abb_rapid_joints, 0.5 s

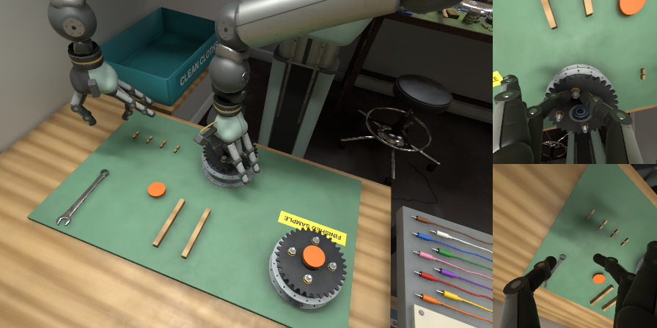R joints 115 64 -127 110 -74 5 3, 466 -390 145, -1 0 -100, -64 77 0, 58, tips 0 -39 145, 23 103 129, 0 37 146, -23 101 131. L joints 104 -8 -117 95 -60 12 -99, 428 -95 105, 0 0 -100, -36 -93 0, 13, tips 0 17 144, 23 -90 140, 0 -13 146, -23 -86 142. Torso joints 762. Base. Camera 869 65 626, -64 -15 -76, -34 94 10
T_ROB_R: MoveAbsJ [115.3,64.2,-126.8,109.9,-73.5,5.5,3.0], vmax, fine, tool0;
T_ROB_R: g_MoveTo 58.0;
T_ROB_R: Set_thumb [0.0,-38.8,145.1];
T_ROB_R: Set_index [23.0,102.8,128.9];
T_ROB_R: Set_middle [0.0,36.8,146.4];
T_ROB_R: Set_ring [-23.0,101.0,130.7];
T_ROB_L: MoveAbsJ [104.0,-7.8,-116.8,94.6,-60.3,11.6,-99.1], vmax, fine, tool0;
T_ROB_L: g_MoveTo 12.9;
T_ROB_L: Set_thumb [0.0,17.1,144.4];
T_ROB_L: Set_index [23.0,-89.6,139.6];
T_ROB_L: Set_middle [0.0,-13.5,145.8];
T_ROB_L: Set_ring [-23.0,-86.1,141.9];
Set_torso [762.3];
Set_base [0.0,0.0,0.0];

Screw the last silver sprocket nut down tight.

T_ROB_R: MoveAbsJ [115.4,64.3,-126.8,109.9,-73.6,5.5,3.0], vmax, fine, tool0;
T_ROB_R: g_MoveTo 58.1;
T_ROB_R: Set_thumb [0.0,-38.4,145.1];
T_ROB_R: Set_index [23.0,102.9,128.6];
T_ROB_R: Set_middle [0.0,37.2,146.4];
T_ROB_R: Set_ring [-23.0,102.7,129.1];
T_ROB_L: MoveAbsJ [96.9,-5.3,-109.1,93.3,-69.8,5.4,-37.5], vmax, fine, tool0;
T_ROB_L: g_MoveTo 11.7;
T_ROB_L: Set_thumb [0.0,16.0,144.4];
T_ROB_L: Set_index [23.0,-102.6,128.6];
T_ROB_L: Set_middle [0.0,-11.7,145.8];
T_ROB_L: Set_ring [-23.0,-101.7,129.5];
